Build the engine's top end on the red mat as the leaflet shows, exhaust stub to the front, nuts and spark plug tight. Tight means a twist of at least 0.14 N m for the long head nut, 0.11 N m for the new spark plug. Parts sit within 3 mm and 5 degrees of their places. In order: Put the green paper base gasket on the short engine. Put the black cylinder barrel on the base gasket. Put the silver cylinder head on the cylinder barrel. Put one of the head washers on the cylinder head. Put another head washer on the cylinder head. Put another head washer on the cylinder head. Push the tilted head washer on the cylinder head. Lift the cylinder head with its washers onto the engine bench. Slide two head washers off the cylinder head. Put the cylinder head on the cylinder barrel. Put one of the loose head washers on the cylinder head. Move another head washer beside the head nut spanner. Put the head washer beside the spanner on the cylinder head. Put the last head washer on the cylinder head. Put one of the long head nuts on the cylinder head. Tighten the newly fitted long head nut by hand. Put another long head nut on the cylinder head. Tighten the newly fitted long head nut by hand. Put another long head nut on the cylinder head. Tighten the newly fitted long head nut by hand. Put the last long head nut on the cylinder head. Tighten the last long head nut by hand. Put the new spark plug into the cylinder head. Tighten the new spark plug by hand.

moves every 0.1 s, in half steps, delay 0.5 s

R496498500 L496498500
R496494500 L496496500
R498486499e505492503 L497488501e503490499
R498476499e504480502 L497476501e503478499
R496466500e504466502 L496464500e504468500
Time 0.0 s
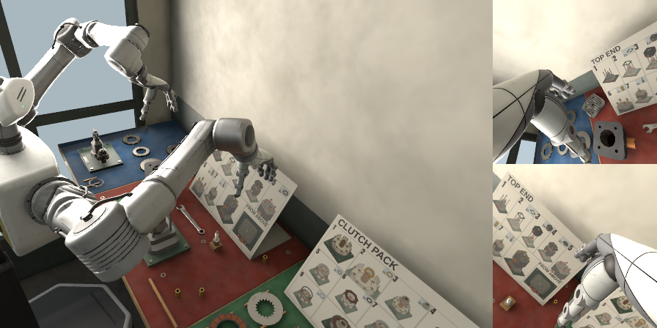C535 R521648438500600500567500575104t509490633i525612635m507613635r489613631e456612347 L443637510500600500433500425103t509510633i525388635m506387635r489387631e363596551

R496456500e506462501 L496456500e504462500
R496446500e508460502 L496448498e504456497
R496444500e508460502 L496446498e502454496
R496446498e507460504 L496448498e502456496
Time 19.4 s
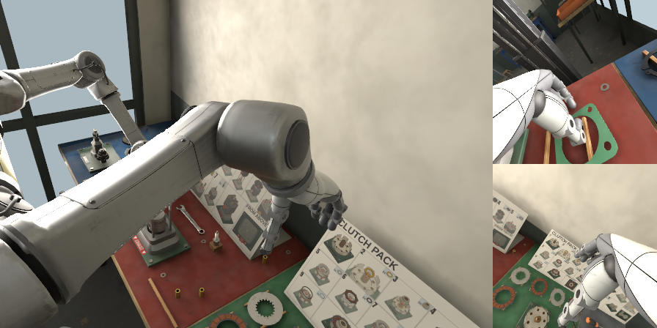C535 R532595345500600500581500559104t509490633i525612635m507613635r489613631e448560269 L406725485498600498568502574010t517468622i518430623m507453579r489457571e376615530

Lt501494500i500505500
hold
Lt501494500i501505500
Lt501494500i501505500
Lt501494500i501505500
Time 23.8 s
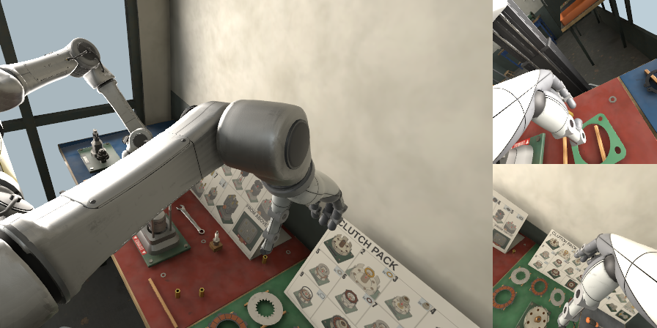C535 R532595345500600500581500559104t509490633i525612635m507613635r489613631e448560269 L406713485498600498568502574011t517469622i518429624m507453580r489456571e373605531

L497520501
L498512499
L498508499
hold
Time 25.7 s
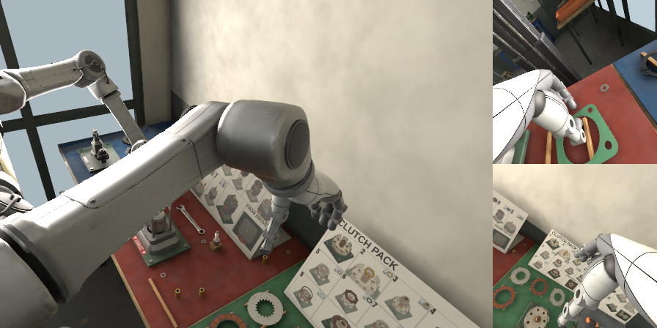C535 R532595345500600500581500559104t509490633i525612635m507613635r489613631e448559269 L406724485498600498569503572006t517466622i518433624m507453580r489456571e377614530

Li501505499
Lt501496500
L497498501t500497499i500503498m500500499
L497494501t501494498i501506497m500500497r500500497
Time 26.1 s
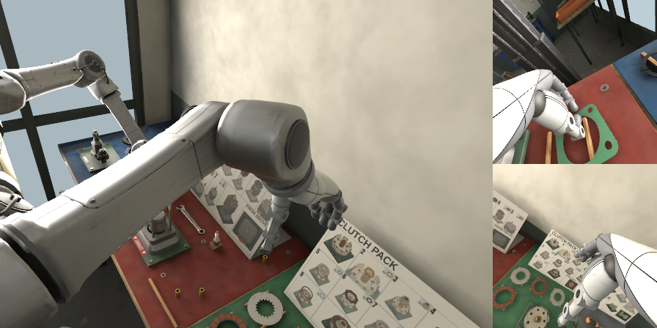C535 R532595345500600500581500559104t509490633i525612635m507613635r489613631e448559269 L406724485498600498569503572000t518461622i519439624m507453580r489456571e377614530

L497490501t500498499i500504499m500500496
L498486499t500498499r500500497
L498482499i500502499m500500497r500500497
L497478501i501503498r500499498
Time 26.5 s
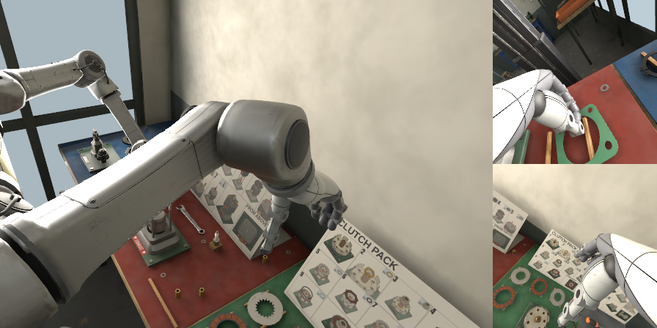C535 R532595345500600500581500559104t509490633i525612635m507613635r489613631e448559269 L406724485498600498569503572000t519456622i520443624m507453580r489456571e377614530

L497478501m500499498r500499498
L497480501
L497486501i500502499
hold
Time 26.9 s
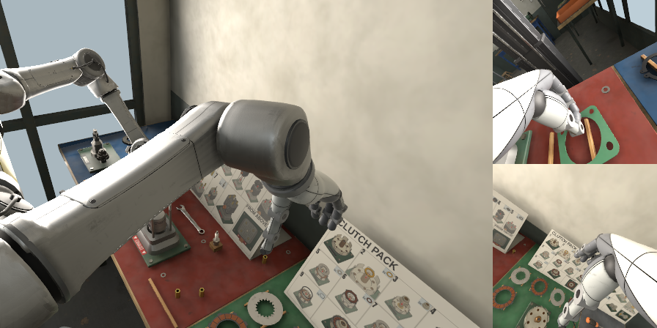C535 R532595345500600500581500559104t509490633i525612635m507613635r489613631e448559269 L406722485498600498569503572000t519456622i519444624m507453576r489456567e376612530

hold
hold
Lt500499499i500500499
Lt499505500i499494500m500500502r500501503
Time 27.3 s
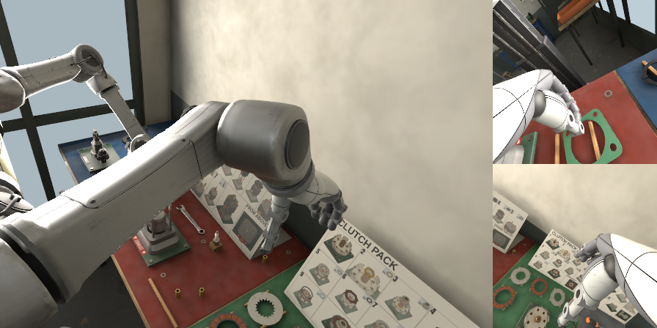C535 R532595345500600500581500559104t509490633i525612635m507613635r489613631e448559269 L406718485498600498569503572000t519456622i520444624m507452574r489455565e375609531

Lt498511500i498488500m499499503r500501505
Lt498512500i498486500m499499504r500501505
Lm500500502r500500503
Lm500500502
hold
Lm500500502
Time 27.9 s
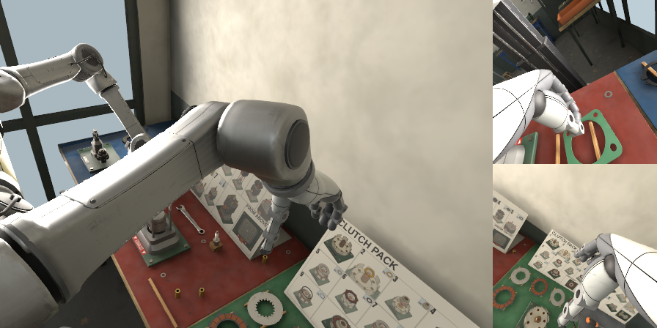C535 R532595345500600500581500559104t509490633i525612635m507613635r489613631e448559269 L406718485498600498569503572000t518457622i519442623m507452574r489456566e375609531

L498492499m500501501
L498480499m500501501
L498472499m500501501
L496470500
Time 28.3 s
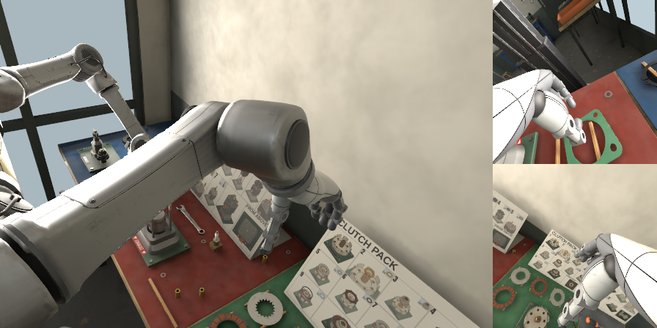C535 R532595345500600500581500559104t509490633i525612635m507613635r489613631e448559269 L406718485498600498569503572013t516469622i518428623m507452578r489456571e375609531

L497476501
hold
hold
hold
L496508498
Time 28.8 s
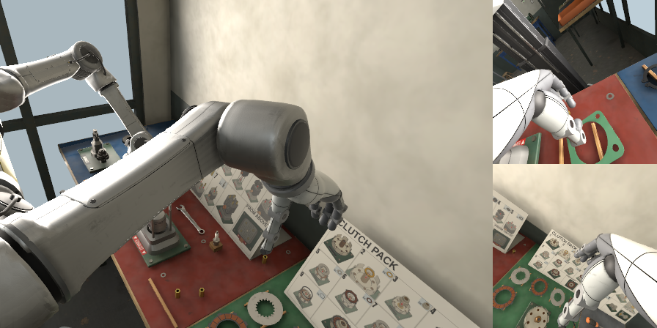C535 R532595345500600500581500559104t509490633i525612635m507613635r489613631e448559269 L406715485498600498569503572012t516469622i518428623m507453580r489456571e374607531

L496518498
L497532501
L499538502
L497540501
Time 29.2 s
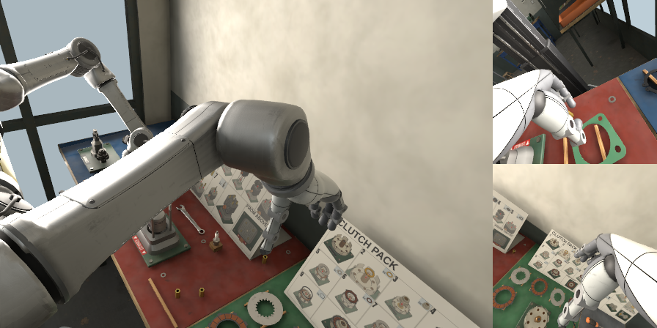C535 R532595345500600500581500559104t509490633i525612635m507613635r489613631e448560269 L406712485498600498569503572012t516469622i518428623m507453580r489456571e373605531

L498536499
L498528499499502497500
L497520501
L497512501
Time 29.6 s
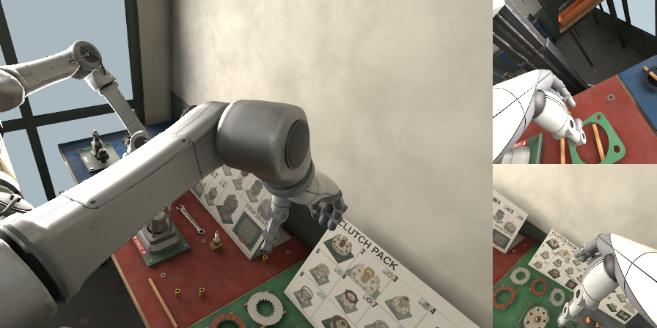C535 R532595345500600500581500559104t509490633i525612635m507613635r489613631e448559269 L406717485498600498569503572012t516469622i518428623m507453580r489456571e375610531

L498508499
L498504499
hold
hold
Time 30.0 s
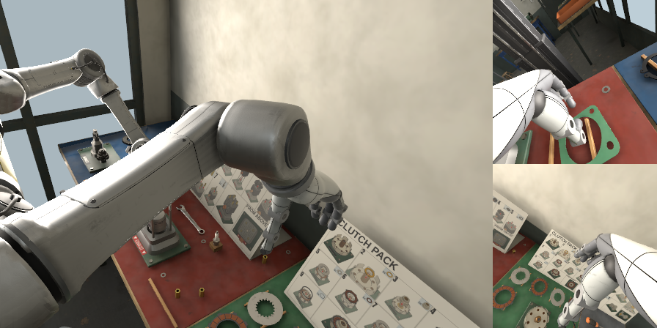C535 R532595345500600500581500559104t509490633i525612635m507613635r489613631e448559269 L406723485498600498569503572012t516469622i518428623m507453580r489456571e376614530

L497500501t500497500i500503499m500500499r500500499
L497502501t501495499i501505498m500500496r500500497
Lt501497499i501503499
Lt500502501i500499501m500500502r500500502
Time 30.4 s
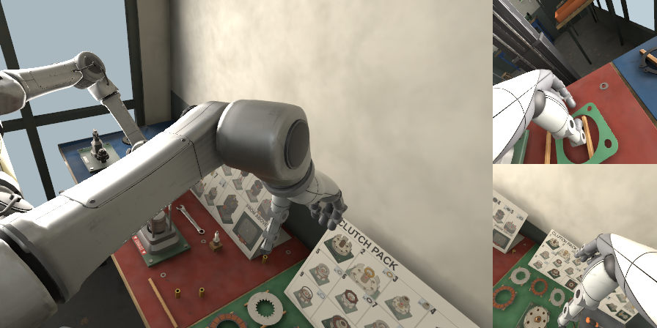C535 R532595345500600500581500559104t509490633i525612635m507613635r489613631e448559269 L406725485498600498570503572012t516469622i518428623m507453580r489456571e376615530

Lm500500502r500500503
Lt499504502m500500502
Lt499504501m500500501
L497496501t499504501i499499501
L497494501t499504501i499499501
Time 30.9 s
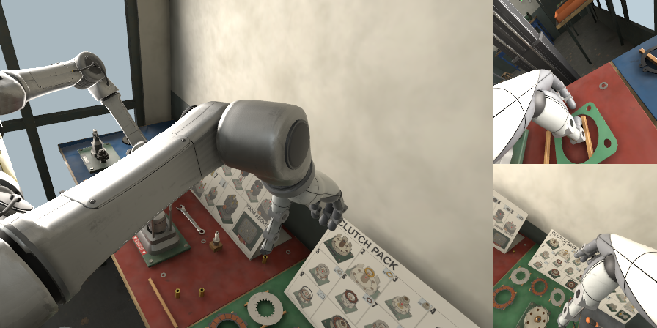C535 R532595345500600500581500559104t509490633i525612635m507613635r489613631e448559269 L406726485498600498570503572007t517466621i519432622m507453577r489456568e376615530

hold
hold
Lt500499500
Lt500498500
Lt500497500i500502500
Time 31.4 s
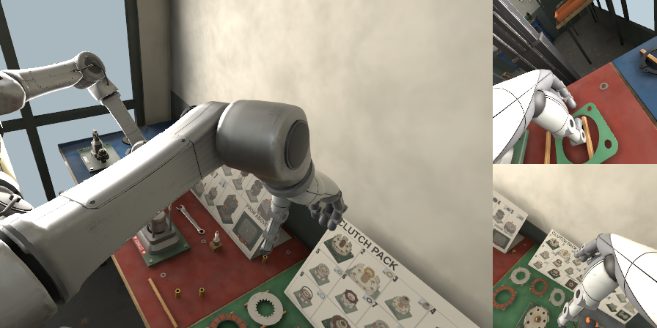C535 R532595345500600500581500559104t509490633i525612635m507613635r489613631e448560269 L406725485498600498570503572011t516469622i518430623m507453580r489456571e376615530

Lt501494500i501506500
Lt501494500
Lt501494500i501506500
Lt501494500i500506500
Lt501494500i500506500
Lt501494500i501506500
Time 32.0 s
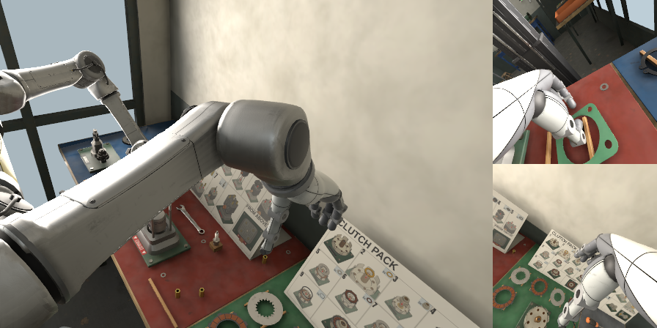C535 R532595345500600500581500559104t509490633i525612635m507613635r489613631e448559269 L406725485498600498570503572012t516469623i518429624m507453580r489456571e376615530

Lt501494499i501506499
Lt500497499i500503499
L497496501t501494497i501506496m500500497r500500497
L497492501e508494497
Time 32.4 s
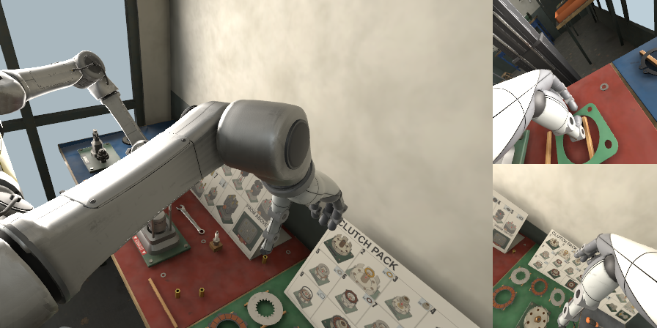C535 R532595345500600500581500559104t509490633i525612635m507613635r489613631e448559269 L406725485498600498569503572000t518461623i519437624m507453580r489456571e376615530

L498488499t501493497i502507496m500500496r500500497
L498484499t501493498m500500497r500500497
L498480499t501493498m500500497r500500497
L497476501i501508496m500500497r500500497
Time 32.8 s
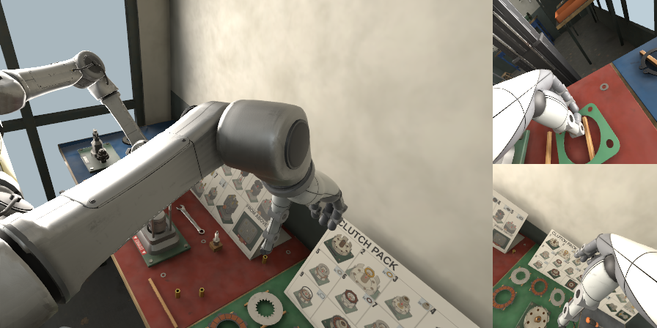C535 R532595345500600500581500559104t509490633i525612635m507613635r489613631e448559269 L406725485498600498570503572000t518458623i519440625m507453580r489456571e376615530

L497478501m500500497r500499497
L497482501t501492497m500500497r500499497
Lt501492497m500500497r500499497
hold
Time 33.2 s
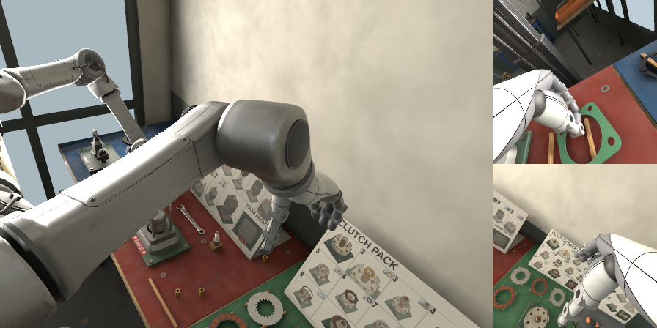C535 R532595345500600500581500559104t509490633i525612635m507613635r489613631e448559269 L406722485498600498570503572000t518458623i520440625m507453575r489456567e376612530

Lm500499498r500499498
hold
L499494497
L507476490m500499498r500499499
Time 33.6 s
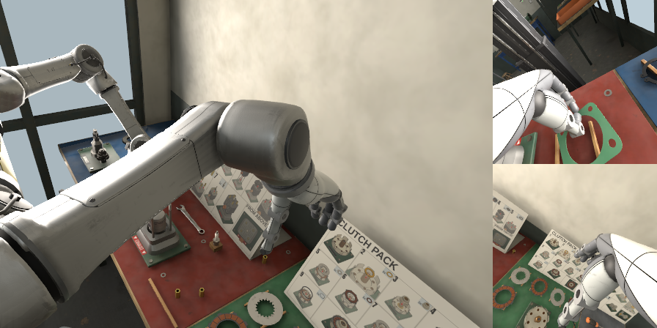C535 R532595345500600500581500559104t509490633i525612635m507613635r489613631e448559269 L406718485499600498569502572000t518458623i520440624m507453571r489455563e375609531

L516452481500504500500
L527424469500508500500
L536400458498508499500
L541388451498510499500
L541388451498510499500e533436479
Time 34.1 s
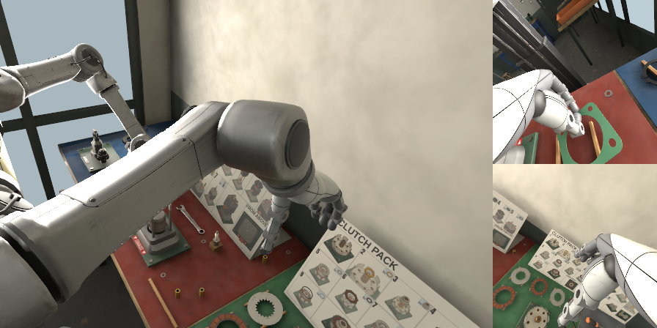C535 R532595345500600500581500559104t509490633i525612635m507613635r489613631e448559269 L406718485498600498569503572000t518458623i520440624m507452569r489454561e375609531

L541390451497510501500e535436476
L543394452497510501500
L553410442497512501500
L565434428496514498500
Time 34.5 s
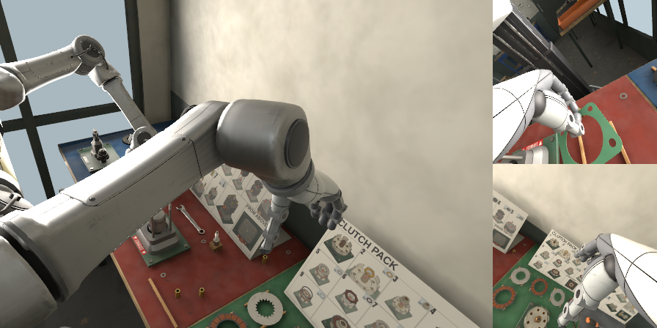C535 R532595346500600500581500559104t509490633i525612635m507613635r489613631e448559269 L412704479499600498572502569000t518458623i520440624m507451567r489453560e378601529

L576470415496518498500
L577502414496518498500
L565522428496514498500e589526438
L547526445496510498500e567528449
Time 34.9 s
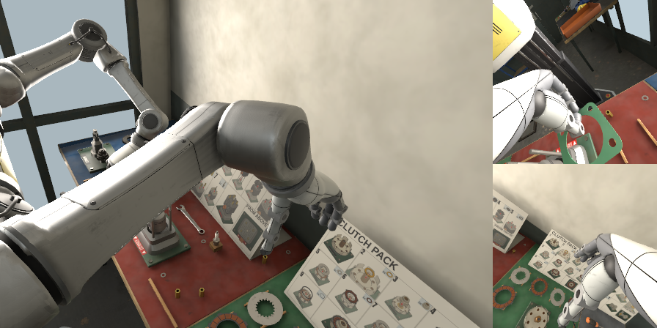C535 R532595345500600500581500559104t509490633i525612635m507613635r489613631e448560269 L422678468499600497578503562000t518458623i520440624m507451567r489453560e388585523

L526524468499506497500
L509520487499504497500
L499512497
L497504501
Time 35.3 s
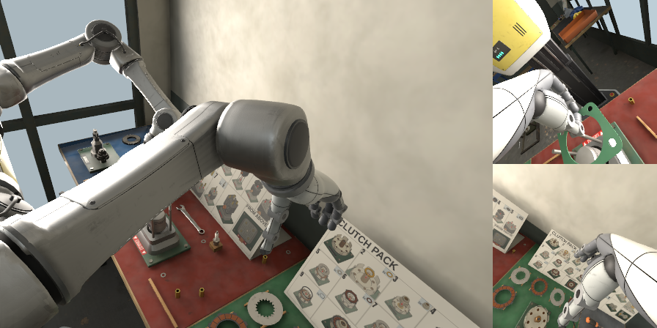C535 R532595345500600500581500559104t509490633i525612635m507613635r489613631e448560270 L438674451499600495585504553000t518458623i520440624m507451567r489453560e406587511

hold
hold
L497500501
L497504501499500497500
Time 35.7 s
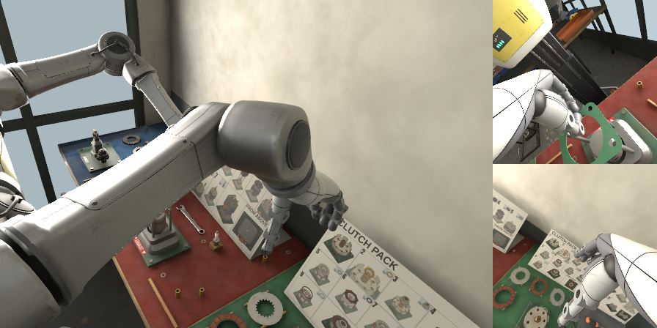C535 R532595345500600500581500559104t509490633i525612635m507613635r489613631e448559269 L443678445499600494587504549000t518458623i520440624m507451567r489453560e412591506

L495508502
L495508502499500497500
L497508501
L497510501
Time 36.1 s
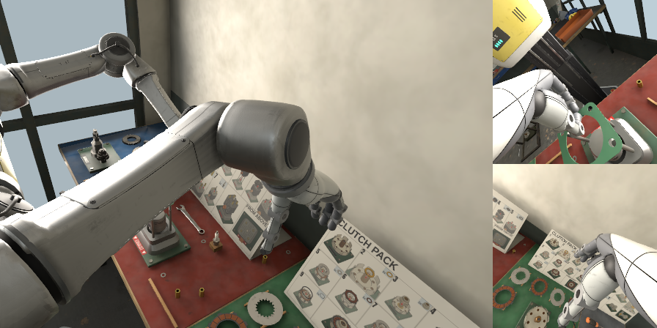C535 R532595345500600500581500559104t509490633i525612635m507613635r489613631e448559269 L443679445499600494587504549000t518458623i520440624m507451567r489453560e412591507

L496516500
L496522500
L497530501
L497536501
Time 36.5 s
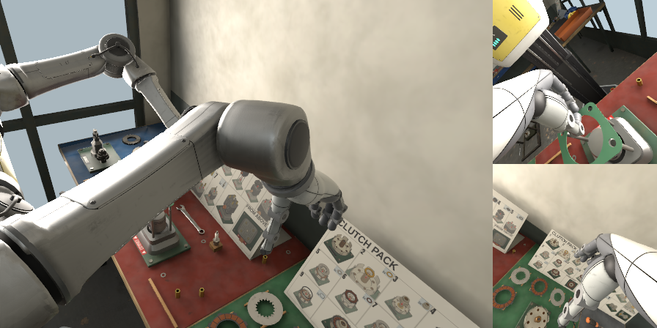C535 R532595345500600500581500559104t509490633i525612635m507613635r489613631e448559269 L443681445501600493587502549000t518458623i520440624m507451567r489453560e412592507

L497536501
L497534501
L498528499
L496522498
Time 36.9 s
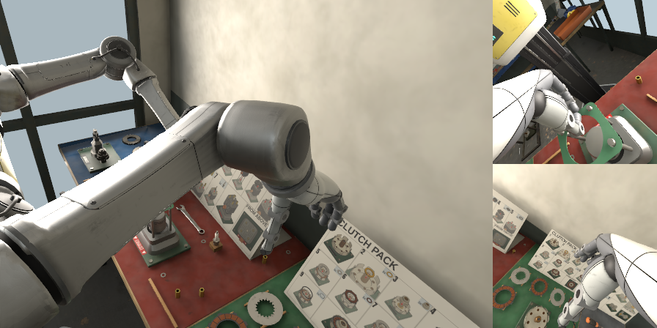C535 R532595345500600500581500559104t509490633i525612635m507613635r489613631e448559269 L443684445501600493587503549000t518458623i520440624m507451567r489453560e412594507

Lt502492496i501507497
hold
L496498503
hold
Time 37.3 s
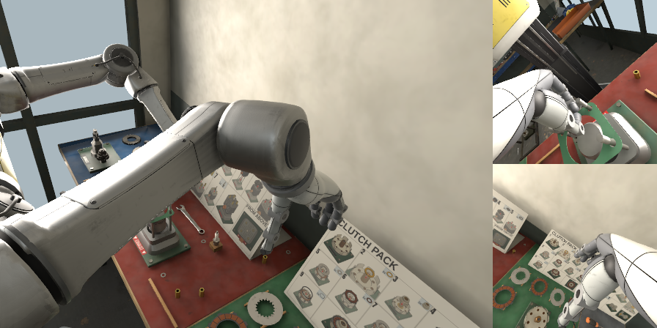C535 R532595345500600500581500559104t509490633i525612635m507613635r489613631e448559269 L443691445501600493587503549000t518458623i520440624m507451567r489453560e413599506

hold
hold
Lt501496498i500504498
Lt500500501i500501500
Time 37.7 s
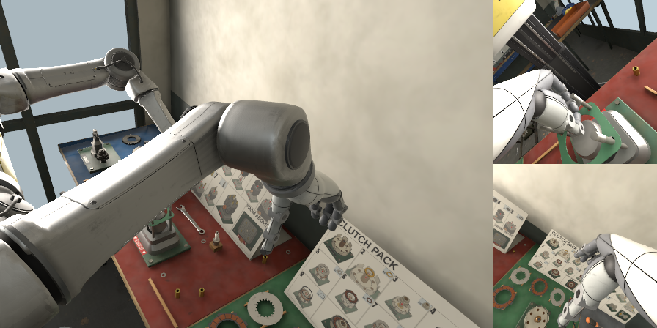C535 R532595345500600500581500559104t509490633i525612635m507613635r489613631e448559269 L443694445501600493587502549000t518458623i519440625m507451567r489453560e414601506

Lt500501500i500499500
hold
Lt500502500i500498500m500500501r500501501
Lt499505500i499496500m500501506r500502505
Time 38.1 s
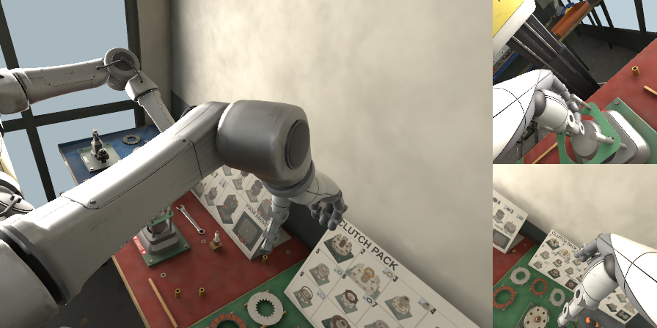C535 R532595345500600500581500559104t509490633i525612635m507613635r489613631e448559269 L443694445501600493587502549000t518458623i519440625m507451567r489453560e414601506

Lt499508500i499493499m500502509r500501506
Lt499509500i499492499m500502508r500501506
Lm500502504r500501506
Lm500500502
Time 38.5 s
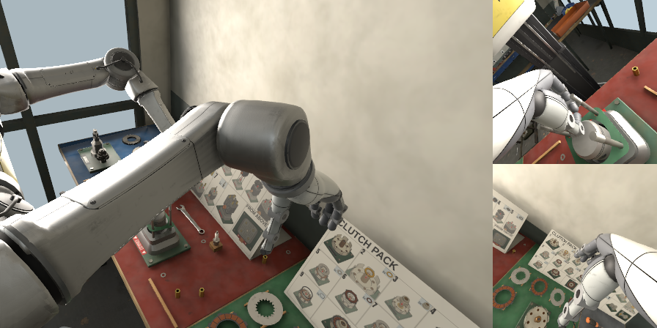C535 R532595345500600500581500559104t509490633i525612635m507613635r489613631e448559269 L443694445501600493587502549000t518458623i519439625m507451567r489453560e414601506

Lm500499503r500501503
hold
L498492499r500500501
L498480499
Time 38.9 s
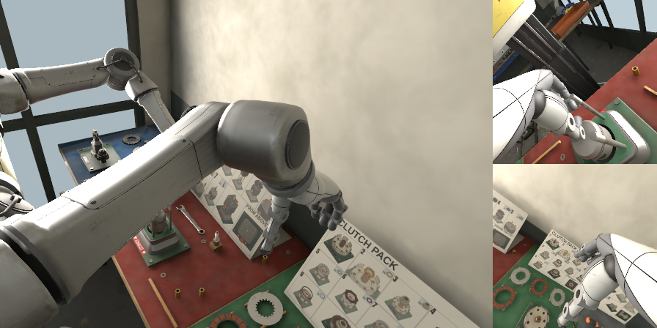C535 R532595345500600500581500559104t509490633i525612635m507613635r489613631e448559269 L443694445501600493587502549006t517465623i518433624m507454576r489455566e414601506

L497462501
L496448500
L496438500
L497436501
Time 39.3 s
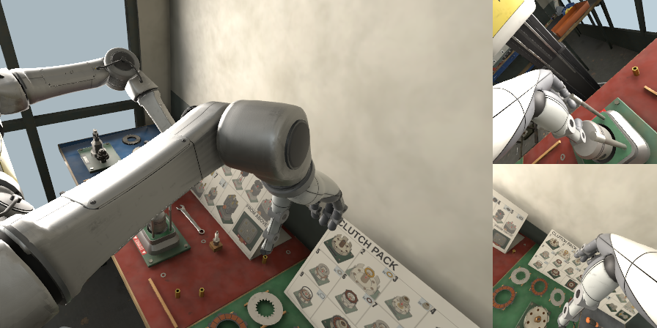C535 R532595345500600500581500559104t509490633i525612635m507613635r489613631e448559269 L443694445501600493587502549011t516469623i518430624m507453579r489457571e414601506

L497442501
L498452499e498468495
L497466501
hold
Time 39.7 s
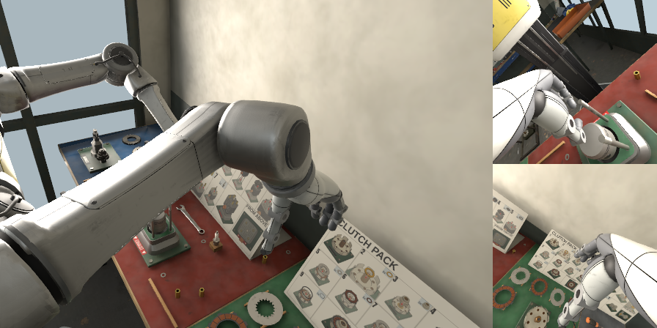C535 R532595345500600500581500559104t509490633i525612635m507613635r489613631e448559269 L443686445501600493587502549011t516469623i518430624m507453579r489456571e412595507

hold
hold
hold
Li500499501m499500501
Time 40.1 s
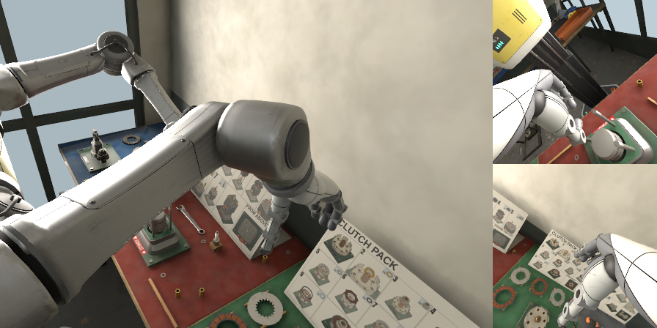C535 R532595345500600500581500559104t509490633i525612635m507613635r489613631e448560269 L443676445501600494587502549011t516469623i518430624m507453579r489456571e411589507

Lt498507506i499490508m499499513r500501505
Lt495522512i501475512m498490534r499499526
Lt493535510i504465509m498460550r498471554
Lt494532504i505471502m500438540r498441553
Li506485499m502446520r501441531
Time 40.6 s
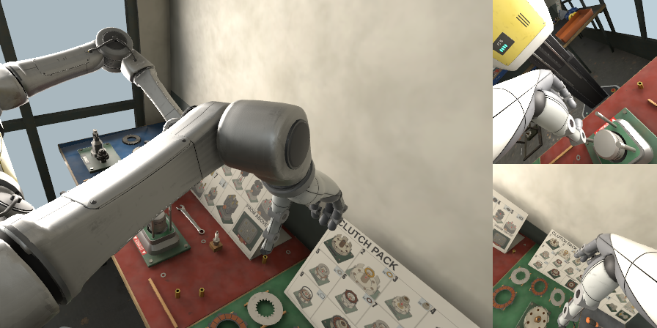C535 R532595345500600500581500559104t509490633i525612635m507613635r489613631e448560269 L443674445501600493587502549011t516469623i518430624m507453580r489456571e410587507

Lt499509498i504495499m502471503r501462506
Lm501491500r501481498
Li501499500r500489499
L494500512503502495500t501495501i500502501m500503500r500503499
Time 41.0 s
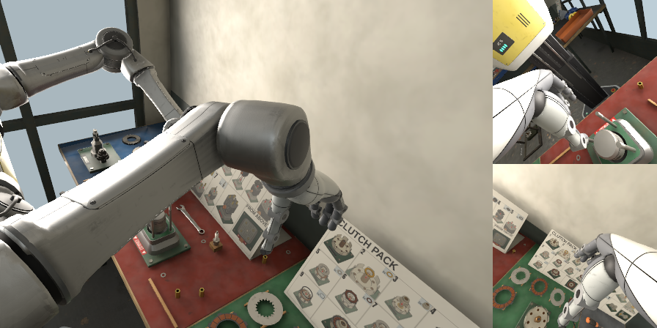C535 R532595345500600500581500559104t509490633i525612635m507613635r489613631e448560269 L443674445501600493587502549080t510501635i521393636m504417632r487431626e410587507

L486502536508502489500t501492501i500506501m500508500r500511500
L477506567514504478500t502489500i500509500m500511499r500511500
L466510595520508465500t501492500i500510500m500510500r500503500
L461514613524510458500t500498500i500500499m500500499
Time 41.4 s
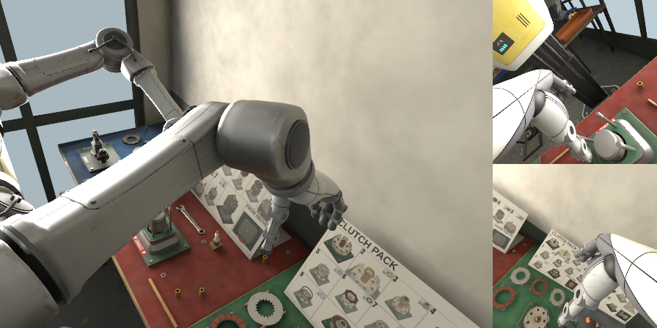C535 R532595345500600500581500559104t509490633i525612635m507613635r489613631e448560269 L443674445501600493587502549103t509510633i525388635m507388636r488388631e410587507

L461514617524510458500t500499500i500499500m500501500r500501500
L460514619524510458500t500499500i500501500m500502500r500502500
L461514617522510457500t500498500i500502500m500502500e394472539
L461516617520510457500t500494500i500504500m500502500e388480537
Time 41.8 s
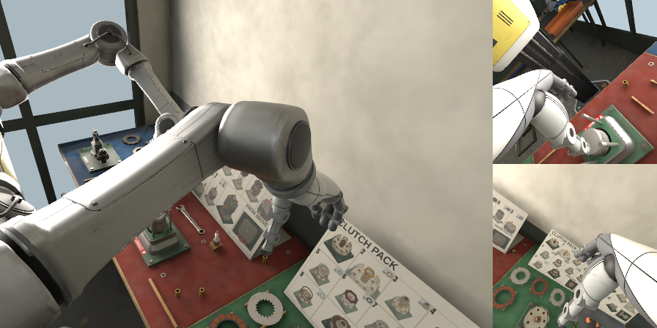C535 R532595345500600500581500559104t509490633i525612635m507613635r489613631e448560269 L441676455512599500588489546086t510500634i525397636m507397635r488399631e405584511

L460518619520510457500t500499500i500501500
L464520612519508460500t500499500
L468526596516506465500t500502500i500501500
L476528571511504474500
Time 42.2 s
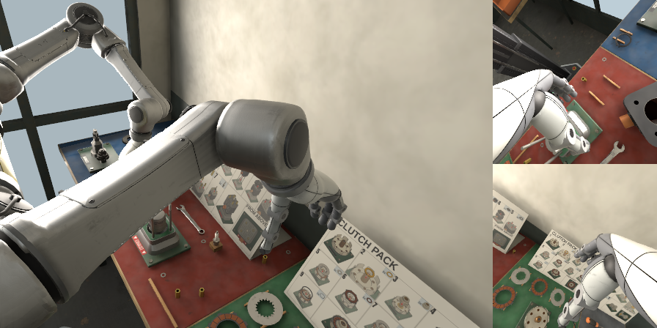C535 R532595345500600500581500559104t509490633i525612635m507613635r489613631e448560269 L434679483547587516580451533081t511497634i525399636m506401635r488400631e379574524

L483526545508504484500
L492518525505502491500
hold
hold
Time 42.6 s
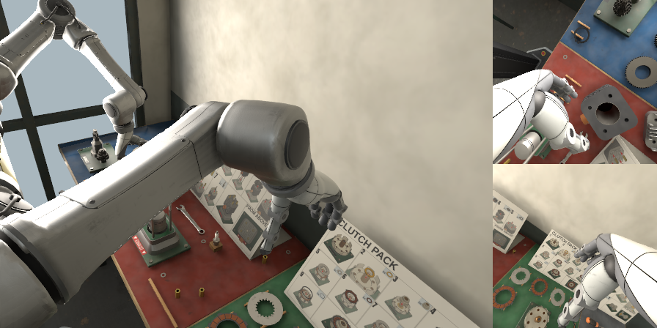C535 R531595345500600500581500559104t509490633i525612635m507613635r489613631e448559269 L429682503569570521566428522078t511495634i525401636m506401635r488400631e361574529

hold
hold
L498518499e518506500
L498538499501500498500e528518503
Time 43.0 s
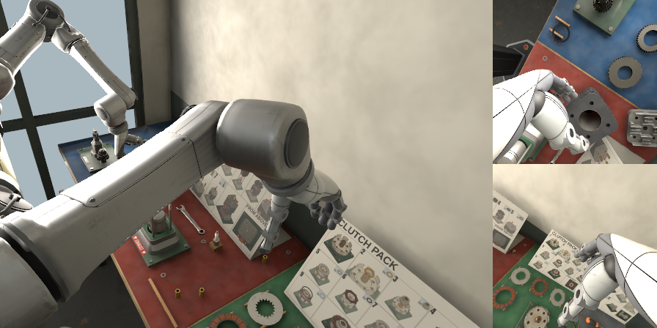C535 R532595346500600500581500559104t509490633i525612635m507613635r489613631e448560269 L427686512577560522558420517078t511496634i525402636m506401635r488400631e350578532

L498556499
L497566501
L497570501
L500564500e537546503
